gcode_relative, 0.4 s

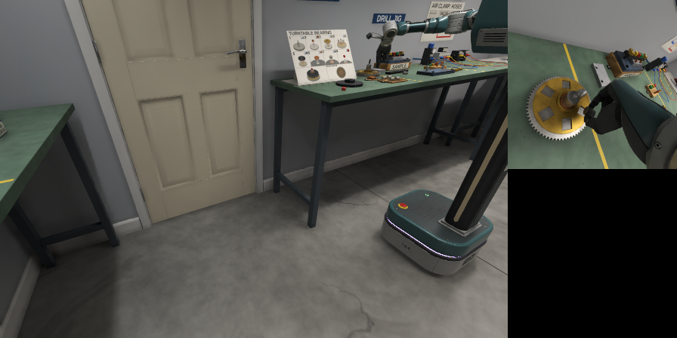R 664 -126 910, -1 0 -100, 68 -73 -1, 7, tips 15 31 124, 15 61 125, 7 45 63, -10 43 56, -22 41 51. Base. Camera -437 1315 1100, 78 -38 -50, -45 -89 -2

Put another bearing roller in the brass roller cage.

G91 G1 X3.2 Y-0.4 Z-5.8 A0.0 B-0.3 C-0.8 S0.0
